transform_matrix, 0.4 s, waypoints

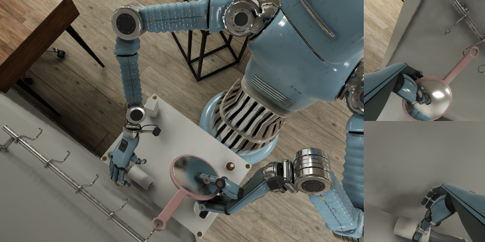R 560 -221 846, 1 46 -89, 100 2 2, 84, tips 16 39 127, 25 140 127, 6 140 127, -11 140 122, -27 143 106. L 471 -20 1263, 4 -98 -21, -75 -17 64, 3, tips 16 -77 126, 25 -97 127, 7 -96 127, -11 -95 122, -27 -96 106. Camera 518 -40 1994, -18 -14 -97, -61 80 0
right matrix: -0.025 1.000 0.013 0.560 0.887 0.017 0.461 -0.221 0.461 0.023 -0.887 0.846; gripper: 0.084; thumb: 0.016 0.039 0.127; index: 0.025 0.140 0.127; middle: 0.006 0.140 0.127; ring: -0.011 0.140 0.122; little: -0.027 0.143 0.106
left matrix: 0.659 -0.751 0.041 0.471 -0.130 -0.167 -0.977 -0.020 0.741 0.639 -0.208 1.263; gripper: 0.003; thumb: 0.016 -0.077 0.126; index: 0.025 -0.097 0.127; middle: 0.007 -0.096 0.127; ring: -0.011 -0.095 0.122; little: -0.027 -0.096 0.106

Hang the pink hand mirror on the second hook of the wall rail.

right matrix: -0.025 1.000 0.012 0.560 0.887 0.017 0.461 -0.221 0.460 0.022 -0.887 0.846; thumb: 0.016 0.038 0.127; index: 0.025 0.140 0.128
left matrix: 0.352 -0.930 0.105 0.527 -0.127 -0.159 -0.979 -0.020 0.927 0.331 -0.174 1.201; gripper: 0.000; thumb: 0.018 -0.098 0.116; index: 0.022 -0.084 0.123; middle: 0.006 -0.091 0.125; ring: -0.011 -0.091 0.120; little: -0.027 -0.097 0.106
